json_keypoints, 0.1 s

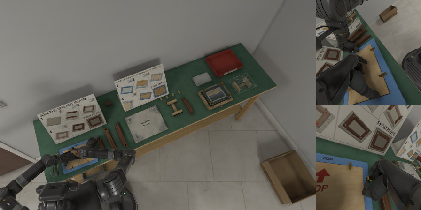R 428 -139 13, 0 0 -100, 85 -53 0, 12, tips 18 28 106, 17 67 108, 6 44 73, -10 42 63, -22 41 57. L 367 31 25, 0 0 -100, -6 100 0, 68, tips 15 10 123, 15 -103 124, 6 -44 74, -10 -40 66, -21 -39 60. Base. Camera -244 -359 1709, 41 -21 -89, -43 -90 1
{"right": {"points": [427.9, -139.1, 133.4, 414.7, -130.6, 13.4, 441.7, -147.4, 13.5], "thumb": [17.6, 28.4, 106.3], "index": [17.2, 66.8, 107.9], "middle": [6.5, 43.8, 72.6], "ring": [-9.8, 41.5, 63.5], "little": [-21.9, 40.6, 57.1]}, "left": {"points": [367.1, 31.1, 144.9, 364.8, 75.2, 24.9, 370.1, -12.8, 24.9], "thumb": [15.3, 10.1, 122.5], "index": [15.2, -102.7, 124.2], "middle": [6.1, -43.5, 74.4], "ring": [-9.9, -40.0, 66.4], "little": [-21.3, -38.6, 59.7]}, "base": [0.0, 0.0, 0.000]}

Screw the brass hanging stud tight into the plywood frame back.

{"right": {"points": [429.8, -137.2, 133.9, 413.7, -136.3, 14.0, 444.6, -138.9, 13.8], "thumb": [17.6, 28.8, 106.3], "index": [17.2, 64.8, 107.9], "middle": [6.5, 43.8, 74.6], "ring": [-9.8, 41.5, 64.8], "little": [-21.7, 40.6, 57.5]}, "left": {"points": [367.3, 33.5, 130.3, 364.0, 73.2, 11.4, 369.5, 0.5, 9.3], "thumb": [18.6, 8.5, 122.9], "index": [14.1, -91.3, 126.5], "middle": [6.6, -43.8, 74.5], "ring": [-10.1, -40.2, 66.5], "little": [-20.9, -38.5, 59.7]}}
